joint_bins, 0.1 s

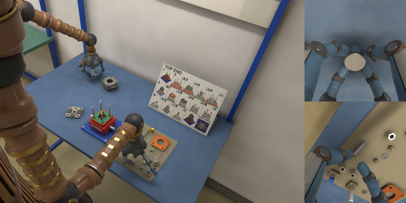R joints -78 -20 57 101 17 -90 8, 477 -218 54, 0 1 -100, 97 26 0, 20, tips 0 -20 179, 146 0 157, 0 20 179, -146 0 158. L joints 57 59 -113 55 73 -55 -17, 654 513 29, 0 0 -100, -89 46 0, 37, tips 0 28 178, 29 0 178, 0 -29 178, -28 0 177. Torso joints 692. Base. Camera 73 -745 1108, 49 52 -69, 78 -62 9

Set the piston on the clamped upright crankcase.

128 128 128 128 128 128 128 26 128 128 128 128 128 128 128 128 128 128 128 128 128 128 128 128 128 128 128 29 128 128 128 128 128 128 128 128 128 128 128 128 128 128 128 128
